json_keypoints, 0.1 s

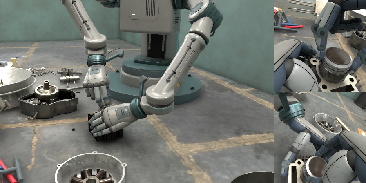R 555 53 111, -2 22 -97, 93 36 6, 42, tips 19 16 122, 24 72 123, 5 72 124, -8 28 64, -17 31 56. L 566 61 56, -47 -60 -65, -79 62 0, 93, tips 17 13 121, 22 -103 119, 4 -98 124, -13 -99 120, -28 -103 97. Camera 1218 459 420, -87 -38 -32, -41 91 2
{"right": {"points": [557.4, 26.4, 227.6, 526.5, 42.1, 108.7, 583.9, 64.3, 112.7], "thumb": [18.7, 15.6, 122.4], "index": [23.9, 72.5, 122.5], "middle": [5.2, 72.2, 124.0], "ring": [-7.9, 28.3, 64.4], "little": [-17.0, 31.3, 56.4]}, "left": {"points": [622.3, 132.3, 134.6, 521.8, 95.9, 56.1, 610.6, 25.9, 56.3], "thumb": [16.9, 13.1, 121.0], "index": [21.7, -103.0, 119.0], "middle": [4.0, -98.3, 123.7], "ring": [-12.7, -98.8, 119.8], "little": [-28.0, -102.8, 97.4]}}

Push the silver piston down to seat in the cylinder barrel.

{"right": {"points": [554.9, 25.0, 227.6, 522.6, 40.2, 108.6, 582.6, 63.5, 112.8], "thumb": [17.7, 12.6, 122.4], "index": [22.9, 74.5, 122.5], "middle": [4.2, 74.2, 124.0], "ring": [-8.9, 28.3, 64.4], "little": [-16.6, 31.3, 57.1]}, "left": {"points": [621.2, 131.9, 133.8, 524.3, 92.6, 55.2, 606.0, 28.3, 55.4], "thumb": [13.9, -19.1, 123.0], "index": [20.9, -73.3, 122.9], "middle": [5.3, -81.1, 123.7], "ring": [-12.9, -94.6, 120.8]}}
